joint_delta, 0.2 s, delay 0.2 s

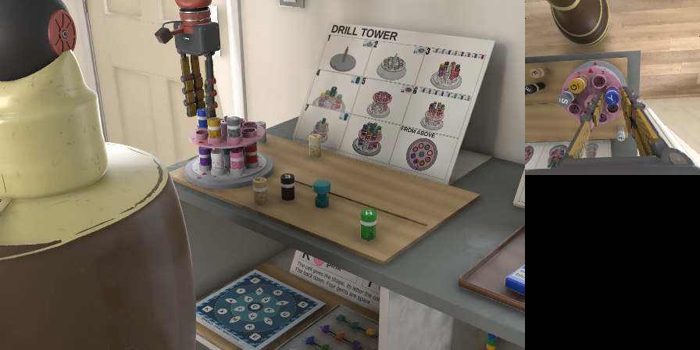R joints -29 18 36 88 0 38 30, 525 280 147, 0 0 -100, 0 100 0, 36. Torso joints 305. Base. Camera -297 -745 550, 64 66 -40, 71 -71 -5

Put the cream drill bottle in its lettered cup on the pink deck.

R508482485502500530489500 B500500500
